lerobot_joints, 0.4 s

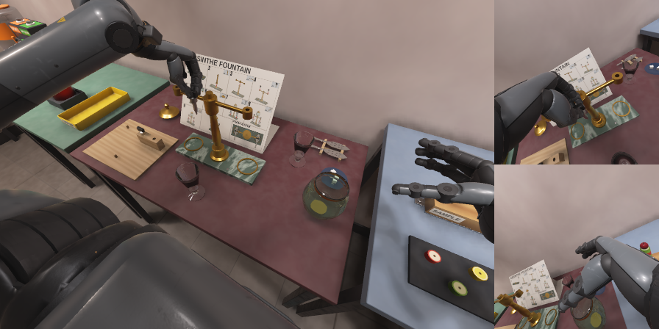R joints -8 69 9 138 -109 30 -101, 448 -95 330, 22 91 -34, 97 -21 7, 96, tips 17 -13 122, 29 106 123, 6 107 125, -18 107 121. L joints -43 82 60 131 91 -69 33, 436 409 323, 2 -18 -98, -100 -8 0, 5, tips 16 -36 122, 24 -58 124, 6 -57 124, -14 -43 57. Torso joints 571. Camera 114 40 600, 53 33 -78, 53 -85 0
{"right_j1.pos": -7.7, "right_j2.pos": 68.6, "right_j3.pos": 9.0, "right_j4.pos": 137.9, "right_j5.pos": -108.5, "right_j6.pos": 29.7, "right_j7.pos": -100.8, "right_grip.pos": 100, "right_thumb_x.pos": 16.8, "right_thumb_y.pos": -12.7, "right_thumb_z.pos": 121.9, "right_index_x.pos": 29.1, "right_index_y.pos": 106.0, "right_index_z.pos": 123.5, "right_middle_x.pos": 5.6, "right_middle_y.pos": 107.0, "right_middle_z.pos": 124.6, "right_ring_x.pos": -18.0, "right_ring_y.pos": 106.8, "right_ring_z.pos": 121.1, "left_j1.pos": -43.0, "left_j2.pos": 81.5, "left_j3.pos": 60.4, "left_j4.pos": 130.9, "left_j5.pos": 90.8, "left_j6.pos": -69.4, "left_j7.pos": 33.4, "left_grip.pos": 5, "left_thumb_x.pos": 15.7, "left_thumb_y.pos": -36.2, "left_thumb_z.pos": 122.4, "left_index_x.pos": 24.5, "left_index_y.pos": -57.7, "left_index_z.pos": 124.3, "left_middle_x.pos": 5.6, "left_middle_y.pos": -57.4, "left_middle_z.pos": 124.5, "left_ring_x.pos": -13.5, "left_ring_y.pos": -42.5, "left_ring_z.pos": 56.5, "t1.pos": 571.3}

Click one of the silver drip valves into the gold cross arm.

{"right_j1.pos": -7.8, "right_j2.pos": 68.6, "right_j3.pos": 9.0, "right_j4.pos": 137.9, "right_j5.pos": -108.4, "right_j6.pos": 29.7, "right_j7.pos": -100.9, "right_grip.pos": 100, "right_thumb_x.pos": 16.8, "right_thumb_y.pos": -12.7, "right_thumb_z.pos": 121.9, "right_index_x.pos": 29.1, "right_index_y.pos": 105.9, "right_index_z.pos": 123.5, "right_middle_x.pos": 5.6, "right_middle_y.pos": 107.0, "right_middle_z.pos": 124.6, "right_ring_x.pos": -18.0, "right_ring_y.pos": 106.8, "right_ring_z.pos": 121.1, "left_j1.pos": -37.8, "left_j2.pos": 97.9, "left_j3.pos": 56.6, "left_j4.pos": 130.7, "left_j5.pos": 91.1, "left_j6.pos": -65.3, "left_j7.pos": 49.1, "left_grip.pos": 0, "left_thumb_x.pos": 24.7, "left_thumb_y.pos": -81.4, "left_thumb_z.pos": 93.4, "left_index_x.pos": 22.5, "left_index_y.pos": -32.4, "left_index_z.pos": 111.2, "left_middle_x.pos": 5.6, "left_middle_y.pos": -32.3, "left_middle_z.pos": 108.3, "left_ring_x.pos": -13.4, "left_ring_y.pos": -42.6, "left_ring_z.pos": 56.5, "t1.pos": 571.4}
